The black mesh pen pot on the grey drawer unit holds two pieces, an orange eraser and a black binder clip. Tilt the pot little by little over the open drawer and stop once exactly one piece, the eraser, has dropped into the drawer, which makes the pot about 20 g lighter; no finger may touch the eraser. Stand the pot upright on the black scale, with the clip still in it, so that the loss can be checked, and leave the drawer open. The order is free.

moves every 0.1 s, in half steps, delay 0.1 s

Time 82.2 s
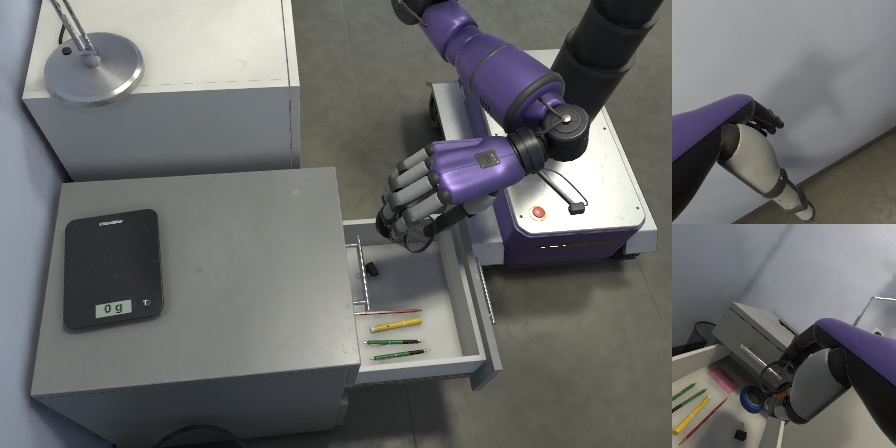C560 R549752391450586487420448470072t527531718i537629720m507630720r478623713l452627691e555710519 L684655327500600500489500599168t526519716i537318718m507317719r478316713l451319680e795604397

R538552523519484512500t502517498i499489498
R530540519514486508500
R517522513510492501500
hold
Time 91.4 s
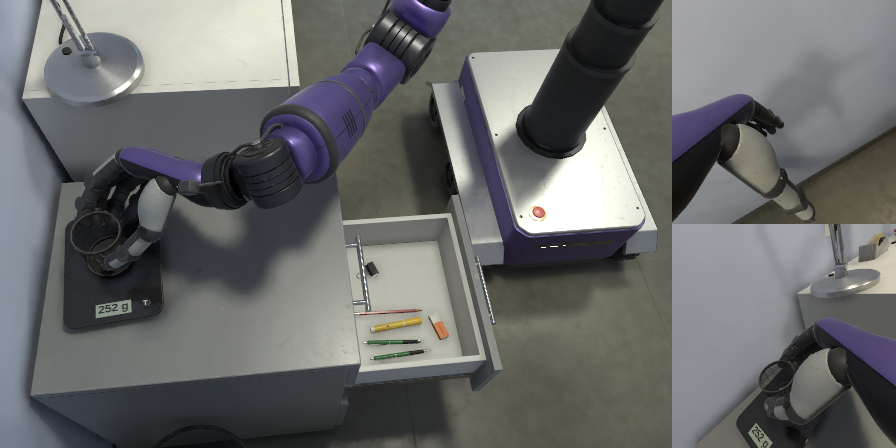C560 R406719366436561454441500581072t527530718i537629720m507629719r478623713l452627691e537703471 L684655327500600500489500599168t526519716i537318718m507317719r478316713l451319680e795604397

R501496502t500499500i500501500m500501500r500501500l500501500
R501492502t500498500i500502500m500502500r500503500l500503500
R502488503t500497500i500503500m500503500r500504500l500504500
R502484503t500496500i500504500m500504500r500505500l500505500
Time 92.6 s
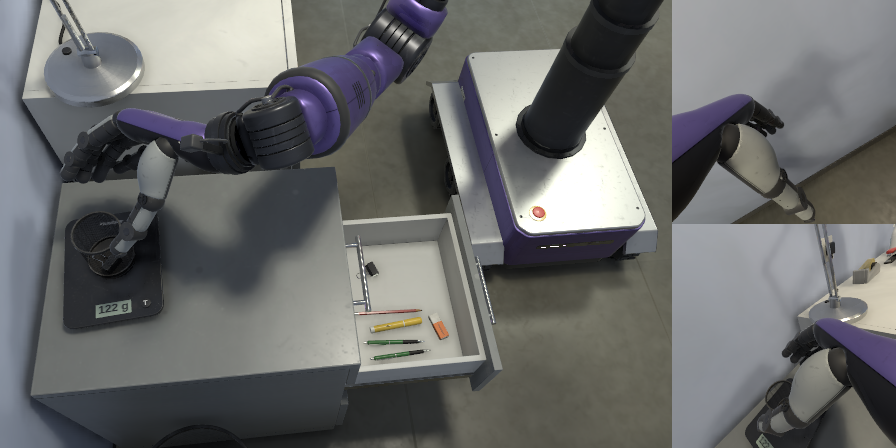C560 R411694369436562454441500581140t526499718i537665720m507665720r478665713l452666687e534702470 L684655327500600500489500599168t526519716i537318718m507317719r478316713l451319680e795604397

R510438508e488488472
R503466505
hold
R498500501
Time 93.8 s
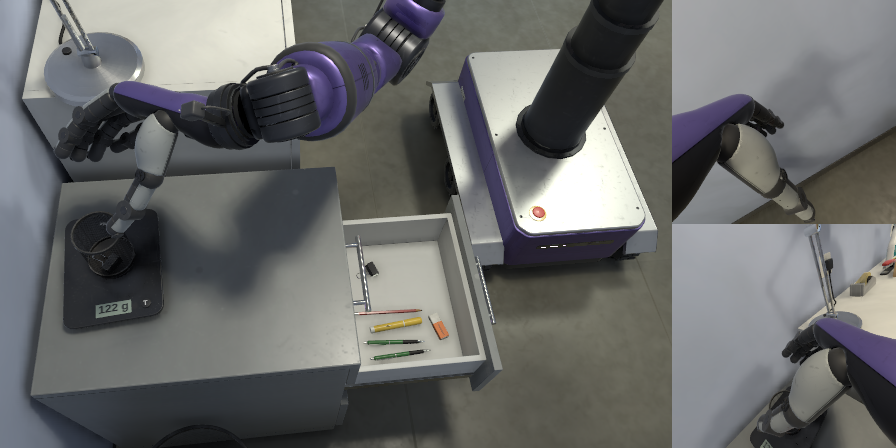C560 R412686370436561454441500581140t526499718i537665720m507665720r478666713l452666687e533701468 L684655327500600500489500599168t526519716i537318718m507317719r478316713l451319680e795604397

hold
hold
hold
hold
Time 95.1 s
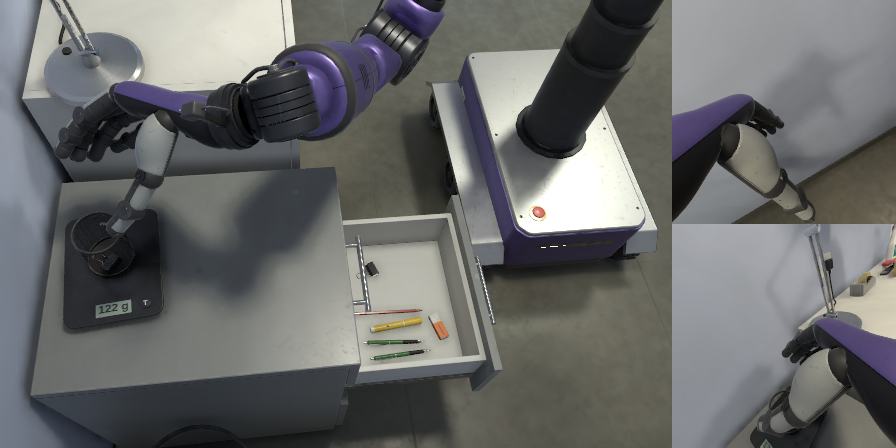C560 R412686370436561454441500581140t526499718i537665720m507665720r478666713l452666687e533701468 L684655327500600500489500599168t526519716i537318718m507317719r478316713l451319680e795604397

done
